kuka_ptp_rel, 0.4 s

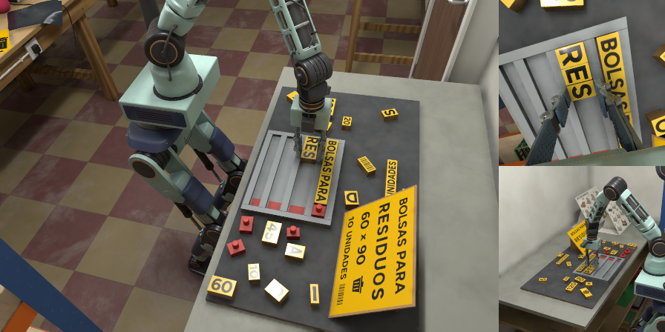R joints -18 35 -36 117 35 39 48, 447 -84 57, 0 2 -100, 100 0 0, 43. Torso joints 364. Base. Camera 558 -835 869, -24 61 -75, 96 28 -8

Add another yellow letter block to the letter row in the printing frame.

PTP_REL {A1 -0.09, A2 -0.09, A3 0.17, A4 0.25, A5 0.08, A6 -0.47, A7 -0.24}
GRIP(57.6)
